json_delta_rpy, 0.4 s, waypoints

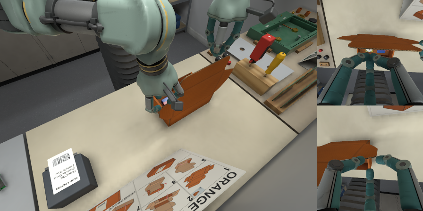R 597 -154 221, 0 17 -99, -58 -81 -14, 27, tips 0 -21 146, 19 11 146, -18 10 146. L 585 42 309, 10 1 -99, 55 -83 5, 0, tips 0 7 147, 6 -4 148, -6 -4 148. Base. Camera 800 -301 578, -46 30 -84, 55 84 1

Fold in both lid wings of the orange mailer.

{"right": {"position": {"x": 11.3, "y": -0.6, "z": 2.0}, "rotation": {"roll": 0.6, "pitch": -0.9, "yaw": 4.1}, "grip": 0.17, "thumb": {"thumb_x": 0.0, "thumb_y": 1.9, "thumb_z": -0.4}, "index": {"index_x": -2.2, "index_y": -1.7, "index_z": -0.5}, "middle": {"middle_x": 2.3, "middle_y": -0.8, "middle_z": -0.2}}, "left": {"position": {"x": 17.5, "y": -42.2, "z": 1.4}, "rotation": {"roll": 0.4, "pitch": -1.0, "yaw": -3.0}, "thumb": {"thumb_x": 0.0, "thumb_y": -5.5, "thumb_z": -2.8}, "index": {"index_x": -6.4, "index_y": 3.8, "index_z": -3.6}, "middle": {"middle_x": 6.4, "middle_y": 3.8, "middle_z": -3.6}}, "base": {"forward": 0.0, "left": -0.4, "turn_left": 0.0}}
